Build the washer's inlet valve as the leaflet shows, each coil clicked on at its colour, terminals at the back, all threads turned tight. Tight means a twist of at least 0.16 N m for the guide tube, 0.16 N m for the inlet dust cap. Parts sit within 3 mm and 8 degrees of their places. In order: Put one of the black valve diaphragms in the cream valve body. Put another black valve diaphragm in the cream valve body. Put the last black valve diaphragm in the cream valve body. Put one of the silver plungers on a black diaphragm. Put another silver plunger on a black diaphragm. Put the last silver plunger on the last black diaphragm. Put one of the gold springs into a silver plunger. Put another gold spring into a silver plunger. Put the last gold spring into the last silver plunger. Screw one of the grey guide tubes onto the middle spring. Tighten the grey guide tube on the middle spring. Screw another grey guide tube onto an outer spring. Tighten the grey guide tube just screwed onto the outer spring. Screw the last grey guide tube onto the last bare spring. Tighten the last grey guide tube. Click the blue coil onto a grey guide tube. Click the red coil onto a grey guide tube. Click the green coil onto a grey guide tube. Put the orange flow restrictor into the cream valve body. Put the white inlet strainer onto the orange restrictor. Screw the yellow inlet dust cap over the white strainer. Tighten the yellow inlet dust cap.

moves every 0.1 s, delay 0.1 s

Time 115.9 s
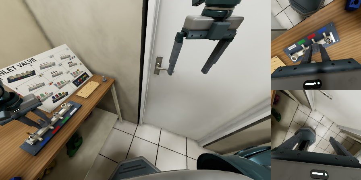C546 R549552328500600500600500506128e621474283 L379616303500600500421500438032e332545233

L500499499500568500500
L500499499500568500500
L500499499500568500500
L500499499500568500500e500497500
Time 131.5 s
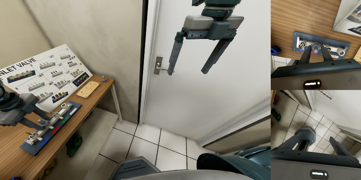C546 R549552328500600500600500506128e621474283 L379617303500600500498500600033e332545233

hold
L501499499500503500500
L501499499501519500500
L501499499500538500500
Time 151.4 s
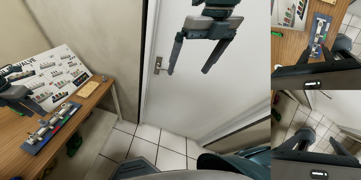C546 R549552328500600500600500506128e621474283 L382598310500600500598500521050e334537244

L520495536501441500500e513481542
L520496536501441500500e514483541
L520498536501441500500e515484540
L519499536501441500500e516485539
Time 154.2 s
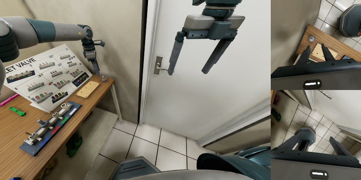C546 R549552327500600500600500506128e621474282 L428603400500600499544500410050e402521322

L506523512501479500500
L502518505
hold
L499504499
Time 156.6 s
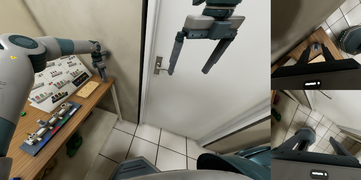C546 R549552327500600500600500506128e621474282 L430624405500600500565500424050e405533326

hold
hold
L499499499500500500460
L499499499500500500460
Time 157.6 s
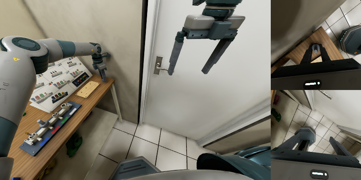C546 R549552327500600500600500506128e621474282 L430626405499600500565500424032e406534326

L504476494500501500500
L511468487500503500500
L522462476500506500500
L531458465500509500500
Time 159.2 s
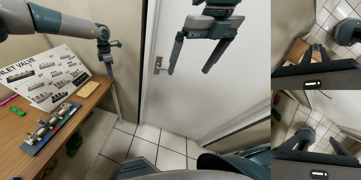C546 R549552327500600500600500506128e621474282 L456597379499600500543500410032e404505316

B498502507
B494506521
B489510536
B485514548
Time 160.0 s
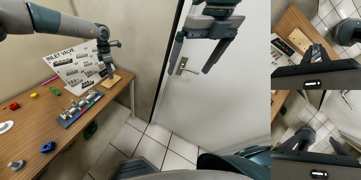C546 R549552327500600500600500506128e621474282 L456597379500600500543500410032e404505315

L500499499 B478519571
B479518566
B482516559
B486513548
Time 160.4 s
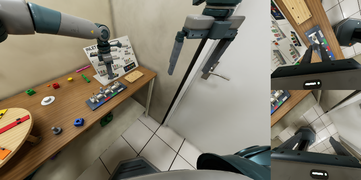C546 R549551327500600500600500506128e621474283 L456597379500600500543500410032e404505316

B490510535
B494506520
hold
hold
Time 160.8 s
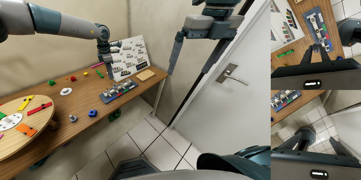C546 R549552328501600500600499506128e621474283 L456597379500600500543500410032e404505316

hold
hold
hold
L505498499
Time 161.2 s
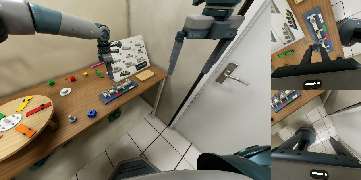C546 R549552327500600500600500506128e621474282 L456597379499600500543500410032e404505316

L514499501500501500500
L529499503500502500500
L538500504500503500500
L537504504500503500500
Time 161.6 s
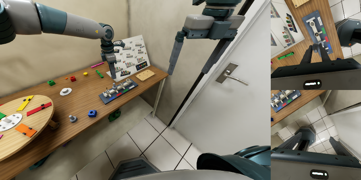C546 R549552327500600500600500506128e621474282 L464597380499600500541500409032e410506318

L527509503
L515514501
L505514500
L500510499
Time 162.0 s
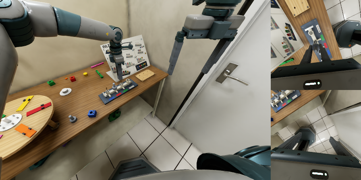C546 R549552327500600500600500506128e620474282 L471600381499600499540500408032e416508321

hold
hold
hold
L500504499
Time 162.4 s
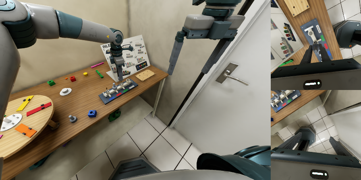C546 R549552327500600500600500506128e621474282 L471602381499600500539500408032e416509322

L500509499
L500516499
L500520499
L500521499
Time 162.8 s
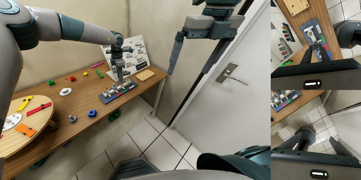C546 R549552327500600500600500506128e621474282 L471607381499600499540500408032e416512323

L500520499
L500517499501501500500
L499513499
L499509499
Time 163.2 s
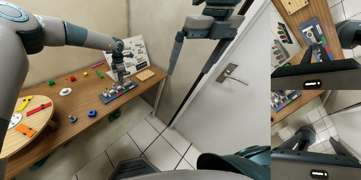C546 R549552327500600500600500506128e621474282 L471613381499600500539500408032e417515324

L499506499500504500500
L499504499500522500500
L499502498500544500500
L499502498500560500500
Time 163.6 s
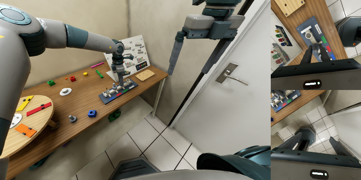C546 R549552327500600500600500506128e621474282 L471615382499600500526500403032e416516325

L499501498499567500500
L499501498499569500500
L499501498499569500500
L499501498499569500500
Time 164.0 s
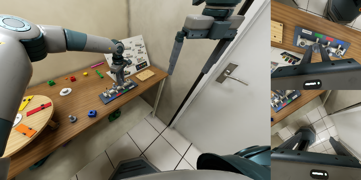C546 R549552327500600500600500506128e621474282 L471615382499600500441500419032e412523326

L499501498499569500500e496515503
L499501498499569500500
L499501498499569500500
L499501498499569501500
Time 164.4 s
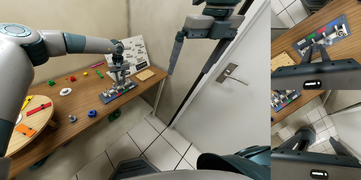C546 R549552327500600500600500506128e621474282 L471615382500600501401500488032e410527326

L499501498499569501500
L499501498499569501500
L499501498499569501500
L499501498500569501500e500509502
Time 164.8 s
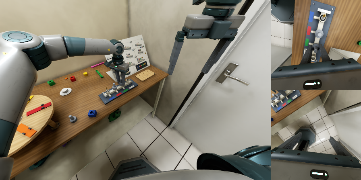C546 R549552327500600500600500506128e621474282 L472615382500600500424500564032e408532327

L499501498500569500500
L499501498500569500500
L499501498500569501500
L499500498500569501500
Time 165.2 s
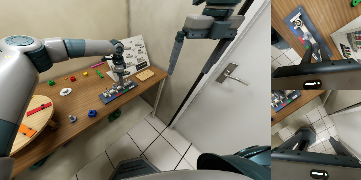C546 R549552327500600500600500506128e621474282 L471615382500600500485500599032e408533327

L499500498500569500500
L499500498499569500500
L499500498499569500500
L499500499499569500500e501507501
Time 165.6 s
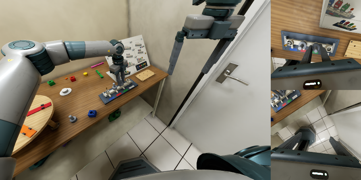C546 R549552327500600500600500506128e621474282 L471616382499600500562500578032e407537327

L499500499499569500500
L499500499499568500500
L499500499500568501500
L499500499500568501500
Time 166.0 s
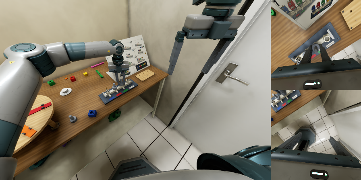C546 R549552327500600500600500506128e621474282 L471616382500600500600500497032e406540327

L499500499500565500510
L499500499500546501500
hold
hold
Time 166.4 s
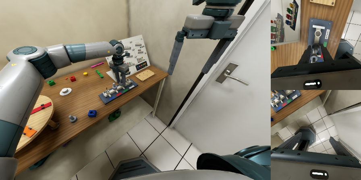C546 R549552327500600500600500506128e621474282 L471616382499600500581500441042e406542328

L499499498500498500500
L499499498500477500500e502496500
L499499499500455500500
L499498499501439500500
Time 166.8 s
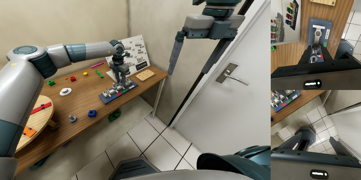C546 R549552327500600500600500506128e621474282 L471616381499600500588501452042e406541328

L500498499501434500500
L499499499501432500500
L499499499500432499500
L499499499501432499500e502493500
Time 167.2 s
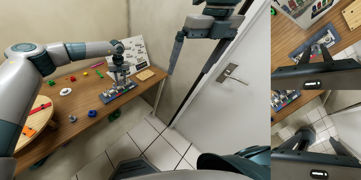C546 R549552327500600500600500506128e621474282 L471616382499600500596501529042e407539327

L499499499501432500500
L500499498501431500500
L500499498500431500500
L500499499500431499500
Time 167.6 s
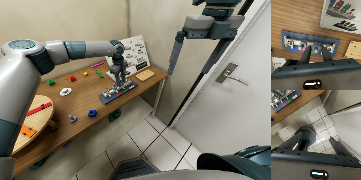C546 R549552327500600500600500506128e621474282 L471616382499600500544500590042e407536327

L499499499500432500500
L499499499501432500500e503491499
L499499499501432500500
L499499499501432500500
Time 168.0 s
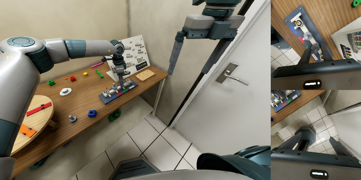C546 R549552327500600500600500506128e621474282 L471616382499600500454500589042e408533327

L499499499501432500500
L499499499501431500500
L499498499501431500500
L499499498500432500500e506489499
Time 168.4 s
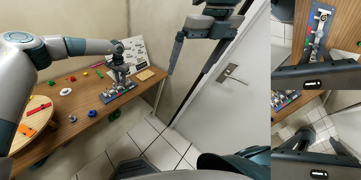C546 R549552327500600500600500506128e621474282 L471616382499600500404499527042e409530327

L500499498501432500500
L499499499501432500500
L500499499501432500500
L499499499500432500500
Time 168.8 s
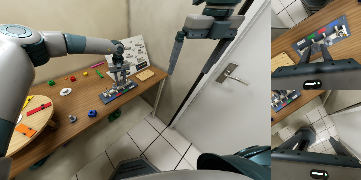C546 R549552327500600500600500506128e621474282 L471616382499600500410499457042e410526326

L499499499500435500500
L499499499500454500500
L499498499501476500500
hold
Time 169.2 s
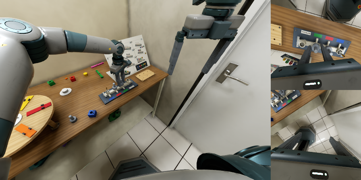C546 R549552327500600500600500506128e621474282 L471616382499600500459499409042e412523326

hold
hold
L499500498500500500460
L500500498500500500460
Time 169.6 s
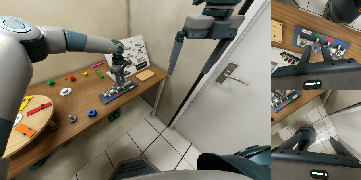C546 R549552327500600500600500506128e621474282 L471616382499600500460500408042e412522326

L500499498500500500467
hold
L499499498500504500500
L499500498499522500500
L499500498499542500500
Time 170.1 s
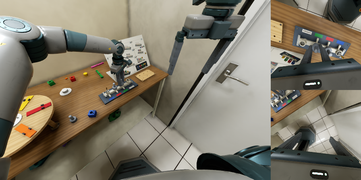C546 R549552327500600500600500506128e621474282 L471616382499600500458500409032e412523326

L499500498499557500500e496512502
L499500498499563500500
L499500498499564500500
L499500498499564500500
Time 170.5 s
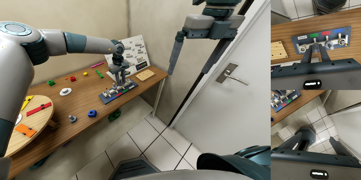C546 R549552327500600500600500506128e621474282 L471616382499600501416500446032e411525326

L499500498499564500500
L499500498499564500500
L499500498499564501500
L499500498499564501500e501509502
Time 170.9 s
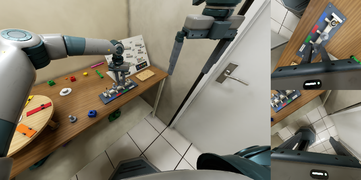C546 R549552327500600500600500506128e621474282 L471616382500600501404500529032e408531327

L499499498499564501500
L499499498499564501500
L499499498499564501500
L499499498500564501500
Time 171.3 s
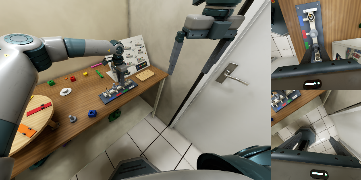C546 R549552327500600500600500506128e621474282 L471616382500600500443500582032e408533327

L498499498500564500500
L498499498499564500500
L498499498499564500500
L498499498500564501500e502507502
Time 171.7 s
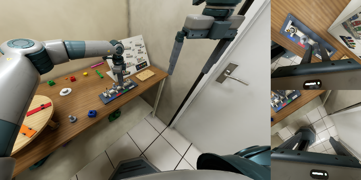C546 R549552327500600500600500506128e621474282 L471616382500600500526500597032e406537327

L499499498500564500500
L499499499499564501500
L499499499499564501500
L499499499500564500500
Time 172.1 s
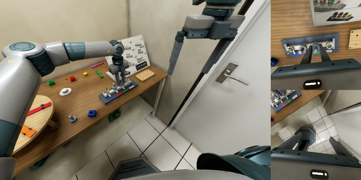C546 R549552327500600500600500506128e621474282 L471616381500600500581500559032e406538327

L499499499499564501500e503504501
L499499499499564501500
L499499499500564501500
L499499499500561501510
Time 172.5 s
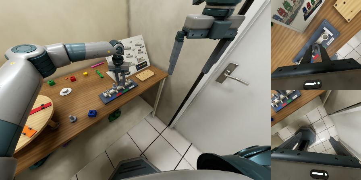C546 R549552327500600500600500506128e621474282 L471616382500600500597500477032e406541328

L499499499500543501500
hold
L499500498500507500500
L499499498500498500500
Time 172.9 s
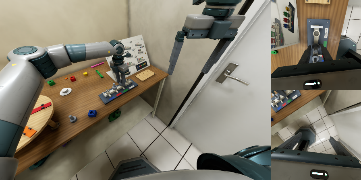C546 R549552327500600500600500506128e621474282 L471616382499600500576501435042e406542328

L499499499500478500500
L499499499500456500500
L499499499501440500500e502495500
L500499499501434500500
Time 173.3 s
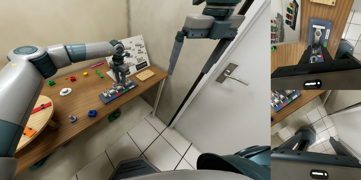C546 R549552327500600500600500506128e621474282 L471616382499600500592501462042e406541328

L500498499501433500500
L499499499500433500500
L499499499501433500500
L499499499501433499500e502493500
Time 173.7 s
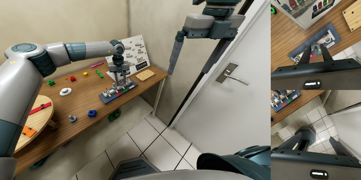C546 R549551327500600500600500506128e621474282 L471616382499600500592501540042e407539328

L500499498501432499500
L499499498500432500500
L499499499500432500500
L499499499501433500500
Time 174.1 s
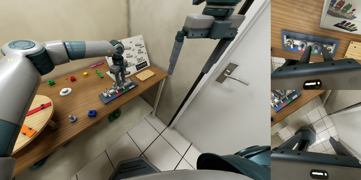C546 R549551327500600500600500506128e621474282 L471616382499600500534501594042e407536327

L499499499501433500500
L500499499501433500500e503491499
L500499499501433500500
L500499499501433500500
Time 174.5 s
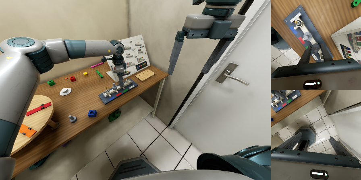C546 R549552327500600500600500506128e621474282 L471616382499600500455500589042e408533327

L499499498501432500500
L499499499501432499500
L499498499501432499500
L499499499500433500500e506490499
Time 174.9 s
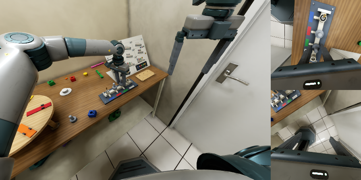C546 R549552327500600500600500506128e621474282 L471616382499600500404499529042e409530327

L499499499500433500500
L499499498500433500500
L499499499501433500500
L499499498501436500500
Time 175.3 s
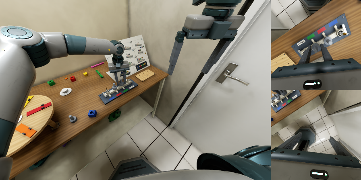C546 R549552327500600500600500506128e621474282 L471616382500600500413500450042e410526326

L499499499500455500500
L500498499500477500500
hold
hold
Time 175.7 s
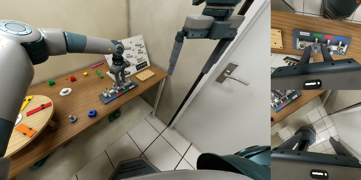C546 R549552327500600500600500506128e621474282 L471616382499600500447500415042e412524326

hold
L499499498500500500460
L499499498500500500460
L499499498500500500467
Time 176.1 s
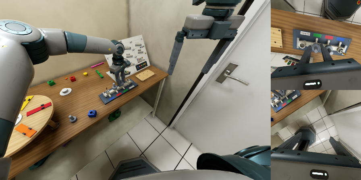C546 R549552327500600500600500506128e621474282 L471616382499600500447500415032e412524326

hold
L499499498500503500500
L499499498500522500500
L499499498500544500500
L499500498500560500500e497511502
